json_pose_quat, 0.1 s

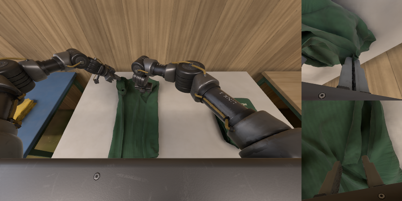R 616 41 76, 34 -7 -94, -21 -98 0, 39. L 682 236 144, 39 -43 -81, 88 44 19, 3. Base. Head 0 55. Camera 122 1 660, 57 0 -82, 0 -100 0
{"right": {"position": [0.616, 0.041, 0.076], "rotation": [0.018, 0.979, -0.105, 0.173], "gripper": 0.039}, "left": {"position": [0.682, 0.236, 0.144], "rotation": [0.297, 0.521, 0.796, -0.077], "gripper": 0.003}, "base": [0.000, 0.000, 0.000], "head": [-0.001, 0.961]}

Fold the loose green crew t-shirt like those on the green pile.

{"right": {"position": [0.616, 0.043, 0.073], "rotation": [0.021, 0.978, -0.118, 0.169]}, "left": {"position": [0.682, 0.236, 0.145], "rotation": [0.302, 0.543, 0.780, -0.080], "gripper": 0.000}}
